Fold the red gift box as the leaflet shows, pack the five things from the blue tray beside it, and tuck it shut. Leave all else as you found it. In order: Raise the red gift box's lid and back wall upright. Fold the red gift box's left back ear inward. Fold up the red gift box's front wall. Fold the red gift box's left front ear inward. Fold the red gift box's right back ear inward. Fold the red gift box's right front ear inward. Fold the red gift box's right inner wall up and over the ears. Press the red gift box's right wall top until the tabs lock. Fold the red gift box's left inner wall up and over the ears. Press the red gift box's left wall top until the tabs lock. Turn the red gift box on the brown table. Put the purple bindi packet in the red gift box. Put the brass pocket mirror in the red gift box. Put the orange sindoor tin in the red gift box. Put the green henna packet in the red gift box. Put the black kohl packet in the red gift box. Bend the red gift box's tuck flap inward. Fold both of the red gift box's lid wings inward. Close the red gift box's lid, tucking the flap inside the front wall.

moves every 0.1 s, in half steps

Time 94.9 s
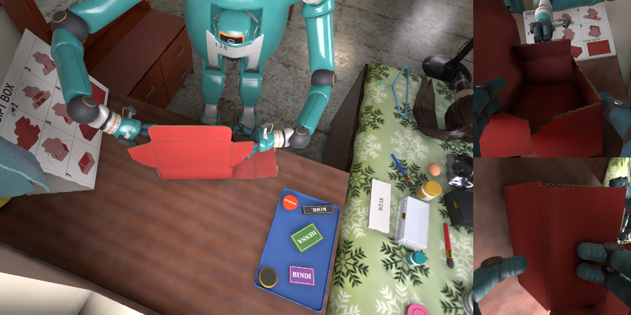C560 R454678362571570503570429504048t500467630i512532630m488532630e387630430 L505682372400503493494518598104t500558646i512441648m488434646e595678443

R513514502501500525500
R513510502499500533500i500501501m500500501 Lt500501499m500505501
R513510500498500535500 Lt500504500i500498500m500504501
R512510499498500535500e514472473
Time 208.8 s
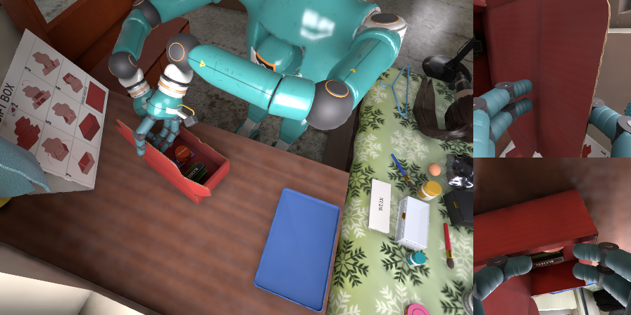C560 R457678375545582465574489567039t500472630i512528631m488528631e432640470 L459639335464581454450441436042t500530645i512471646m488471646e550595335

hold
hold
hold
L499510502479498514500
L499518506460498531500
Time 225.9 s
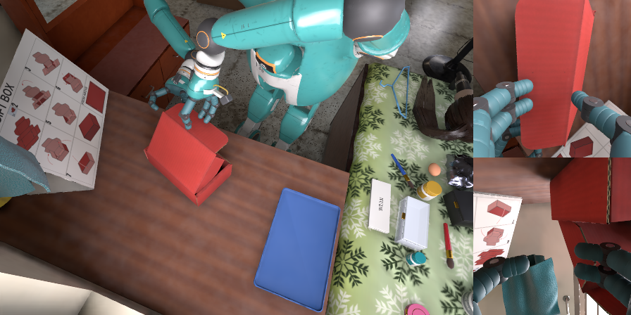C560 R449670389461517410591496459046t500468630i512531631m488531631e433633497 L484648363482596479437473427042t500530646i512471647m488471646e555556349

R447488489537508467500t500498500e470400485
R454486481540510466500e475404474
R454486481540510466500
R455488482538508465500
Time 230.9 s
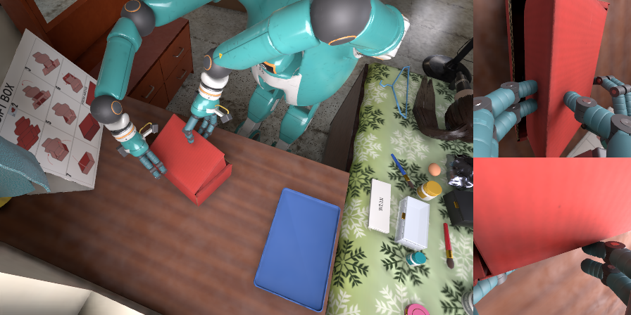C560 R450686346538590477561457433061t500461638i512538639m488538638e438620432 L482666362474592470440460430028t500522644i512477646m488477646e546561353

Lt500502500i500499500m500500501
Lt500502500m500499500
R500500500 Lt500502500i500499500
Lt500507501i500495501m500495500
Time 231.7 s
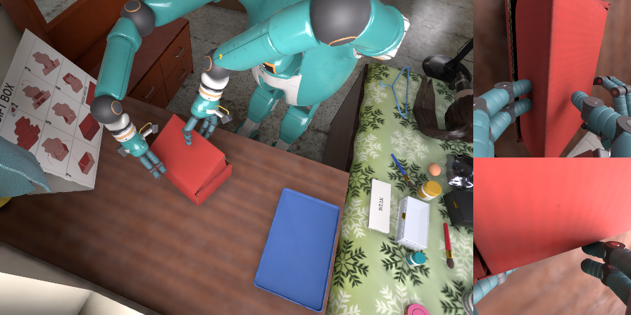C560 R450686346538590477561457433060t500461638i512538639m488538638e438619432 L482666361474592470440460430043t500530645i512469647m488469647e546561353

hold
hold
L496506495504498497500i500501500m500501500
L493508492507498495500m500502500
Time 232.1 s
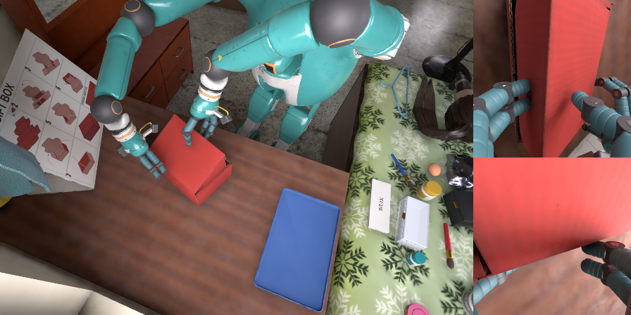C560 R450686346538590477561457433060t500461638i512538639m488538638e438619432 L482667361476593472440463429045t500530645i512469647m488468647e546562353

L495506493505500496500i500502500
Lm500503500
Li500503501m500504500
L500500500500500500500
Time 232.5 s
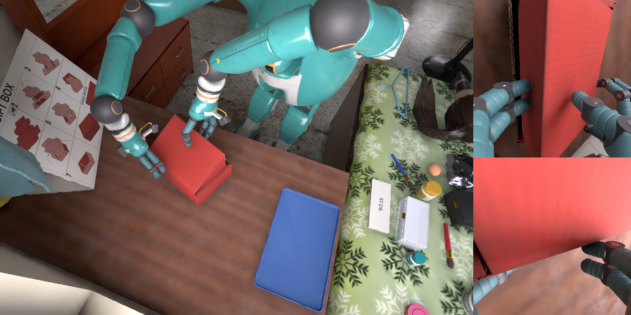C560 R450686346538590477561457433060t500461638i512538639m488538638e438619432 L482667361477594473439465429044t500530645i512469647m488469647e546563351

Li500504500m500504500
hold
Lm500504499
hold
L496504495
L494512495496500503500i500503500
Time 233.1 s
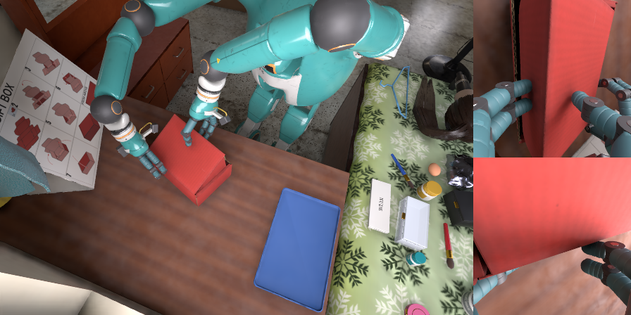C560 R450686346538590477561457433060t500461638i512538639m488538638e438619432 L482667361478594474439465429042t500530645i512471647m488471646e546563351

L494520495493500505500
Ri500500501 L498524499491498509500i500503500m500503500
L500518500491498509500
L499510497
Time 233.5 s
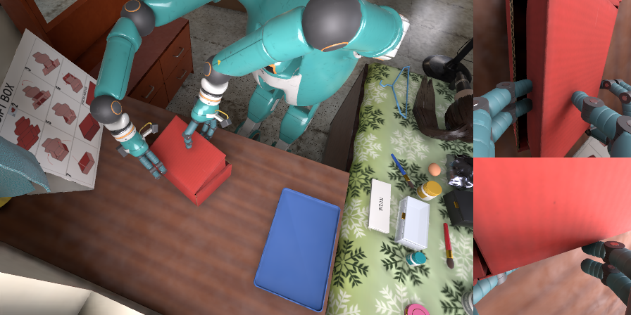C560 R450686346538590477561457433060t500461638i512538639m488538638e438619432 L482670361474592469441460430042t500530645i512471647m488471646e543564354

L497504496i500502499
hold
Ri500501499
L499504497504500497500t500501500i500501500m500501501
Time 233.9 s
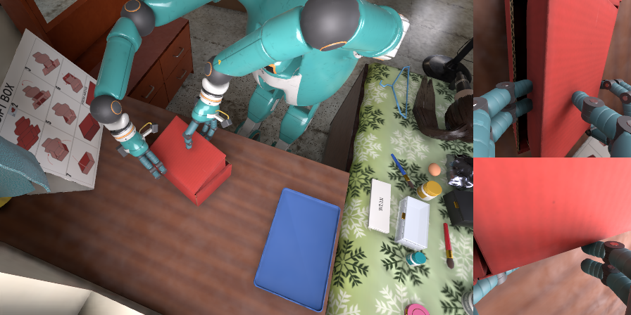C560 R450685346538590477561457433060t500461638i512538639m488538638e438619432 L482671362473591468441459431042t500530645i512472646m488472646e543564354

L502508501513500488500i500500499m500500501
L504510505523500480500t500502500i500498500m500498500
L504508505531500473500m500499500
L504508505535500471500i500499500
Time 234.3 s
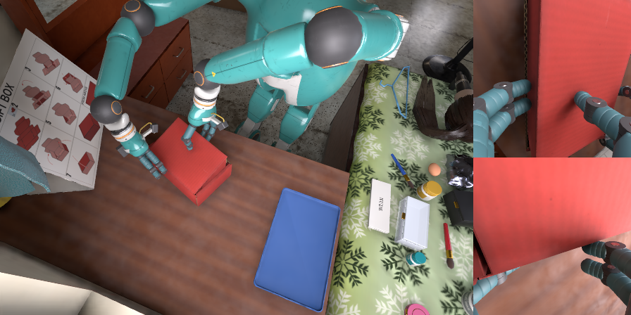C560 R450686346538590478561457433061t500461638i512538638m488538638e438619432 L483673363488598486437481425047t500533645i512469646m488469647e545569348

L505512507535500471500e503554468
L505514507531500475500m500499499e497550479
L505518507520500483500
L504518505511500492500m500499500
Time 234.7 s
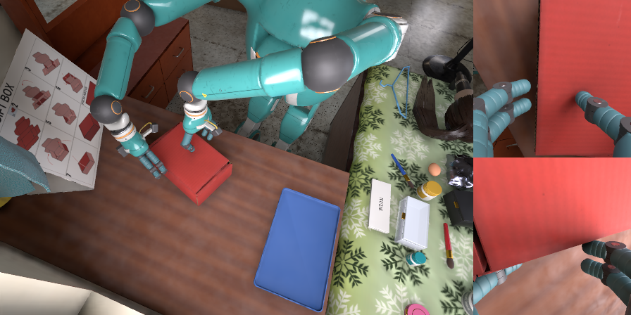C560 R450685346538590477561457434061t500461638i512538638m488538638e438619432 L484675365503600503436504423049t500535646i512469646m488469646e545579343

Ri500499500 L503520504t500497500
L502514501
Lt500497500
R494496499 L502498501t500505500i500493500m500494500
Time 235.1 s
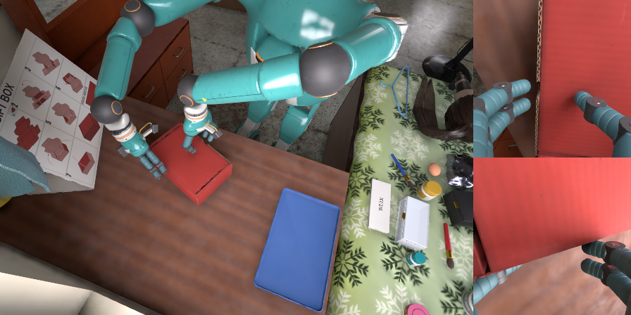C560 R450686346538590478561457434060t500461638i512538638m488538638e438619432 L485677365503600504436505424048t500534646i512468646m488468647e544581343

R476484499 L502480501499500502500t500506500
R461468507501500503500t500496506i500505507m500505507 L504458497495500504500t500506500m500494500
R451454526501500507500 L510438489493496505500t500507500i500493500m500493500e524448501
R447446547502500510500t500497505 L521434477494490504500m500494500e538444495
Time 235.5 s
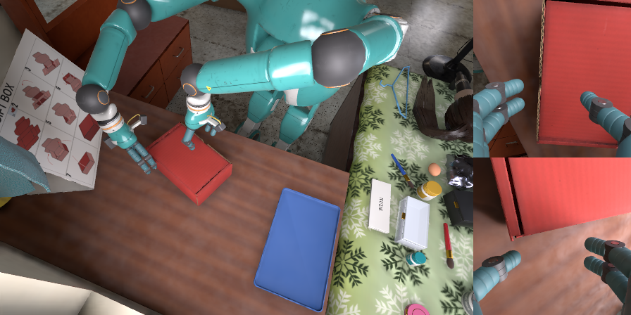C560 R441678350535591478563460433069t500457643i512543645m488543645e436616434 L486668363500600501437501422064t500541646i512460646m488460647e548574343

R447442560502500510500 L534444455496484503500e553458480
R447438560502500510500 L543456437499478502500e561466473
R449446564504502511500 L551468431501476498500e562476471
R453446557504502511500 L551464431501476498500
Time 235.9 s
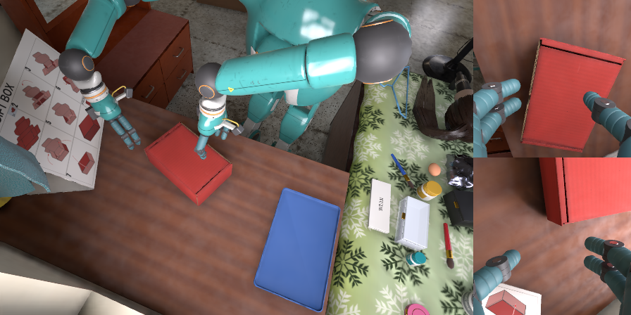C560 R430665363527594479565466432070t500456644i512543645m488543645e429606447 L496658350499600500451499413069t500544646i512457646m488457647e560566338

R463456546503500508500 L550464433500476500500
R477476533504500506500 L547470439500478500500e559480485
R488486514501500503500 L536472451500482500500
L523482469501488498500
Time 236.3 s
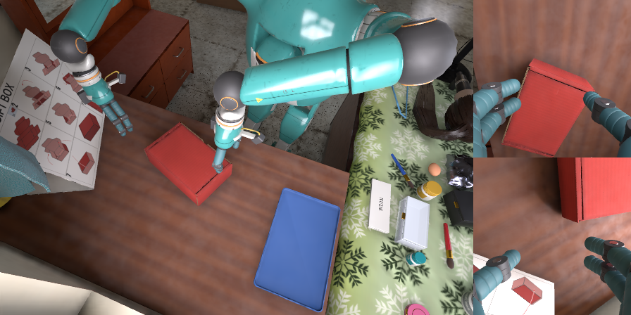C560 R425660369523595480567469432070t500456644i512543645m488543645e427602454 L505651338499600500464500407069t500544646i512457646m488457647e573563334

R498496499 L510490485
hold
hold
hold
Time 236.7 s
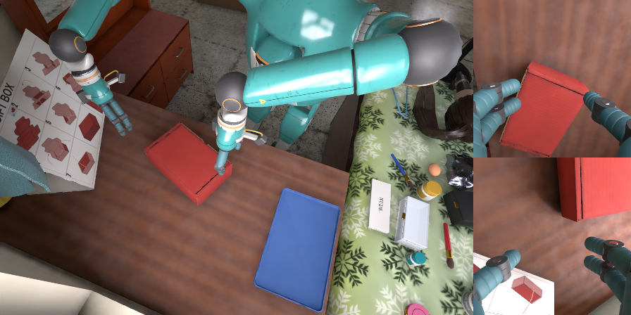C560 R425660369524595480567469432070t500456644i512543645m488543645e427602454 L506651337500600500465500406069t500544646i512457646m488457647e575562333

hold
hold
hold
hold
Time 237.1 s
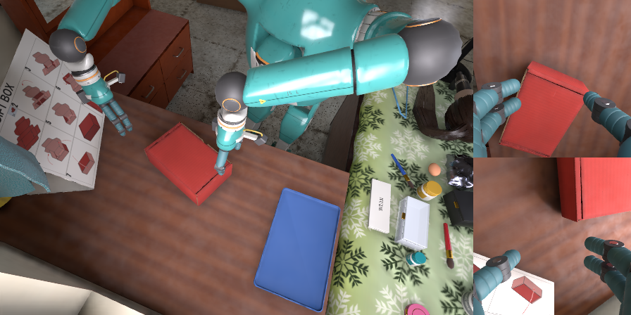C560 R425660369524595480567469432070t500456644i512543645m488543645e427602454 L506651337500600500465500406069t500544646i512457646m488457647e574562333

done
